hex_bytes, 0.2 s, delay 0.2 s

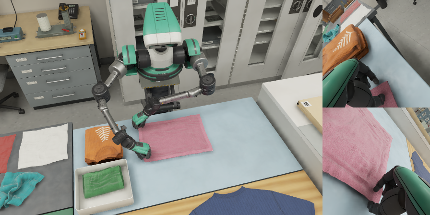R -101 1258 846, 9 99 -14, 98 -7 17, 11, tips 15 28 124, 15 66 125, 6 43 74, -10 41 66, -21 39 60. L -146 1261 1077, 1 100 0, 98 -1 20, 12, tips 15 -28 124, 15 -67 125, 6 -43 75, -10 -40 66, -22 -39 60. Base. Camera 2077, 0 71 70, 100 1 0

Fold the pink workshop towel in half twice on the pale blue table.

7F87FA816800800800EA08008267F880A7D97FA800800800800800800800800800800800800800800800E807FE7DA7F780B8267FA800800800800800800800800800800800800
